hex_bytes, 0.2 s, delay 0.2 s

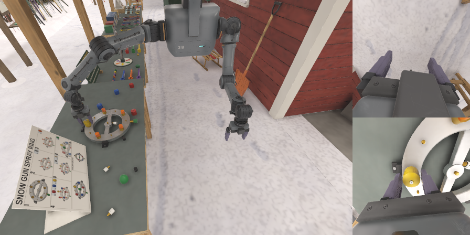R -622 767 782, 0 100 0, 93 0 36, 49. L 332 785 643, 0 100 0, -100 0 -8, 94. Base. Camera 832, -2 69 73, 100 3 0

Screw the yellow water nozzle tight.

8048008028058013307A1800800800800800800000800800800
